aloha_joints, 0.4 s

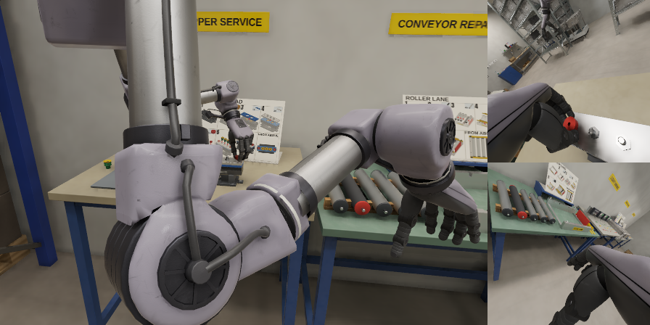R joints -15 22 125 14 -71 13, 401 -340 167, 0 0 -100, 100 0 0, 96, tips 15 -12 123, 26 105 124, 5 106 125, -16 106 122, -40 102 103. L joints 9 29 91 66 -92 -79, 433 349 104, 1 0 -100, -13 99 0, 19, tips 15 -30 124, 22 -65 125, 5 -64 125, -12 -43 56, -28 -40 51. Torso joints 633. Base. Camera -66 -555 444, 47 82 -33, 87 -49 2
[0.154, 0.506, 1.581, 1.143, -1.608, -1.371, 0.20, 0.015, -0.030, 0.124, 0.022, -0.065, 0.125, 0.005, -0.064, 0.125, -0.012, -0.043, 0.056, -0.028, -0.040, 0.051, -0.264, 0.380, 2.176, 0.247, -1.237, 0.221, 1.00, 0.015, -0.012, 0.123, 0.026, 0.105, 0.124, 0.005, 0.106, 0.125, -0.016, 0.106, 0.122, -0.040, 0.102, 0.103, 0.633, 0.000, 0.000, 0.000]

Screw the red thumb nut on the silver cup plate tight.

[0.338, 0.398, 1.378, 1.011, -1.959, -1.840, 0.23, 0.015, -0.029, 0.124, 0.022, -0.066, 0.125, 0.005, -0.064, 0.124, -0.012, -0.042, 0.056, -0.027, -0.040, 0.051, -0.265, 0.381, 2.177, 0.249, -1.237, 0.223, 1.00, 0.015, -0.012, 0.123, 0.026, 0.105, 0.124, 0.005, 0.106, 0.125, -0.016, 0.106, 0.122, -0.040, 0.102, 0.103, 0.632, 0.000, 0.000, 0.000]
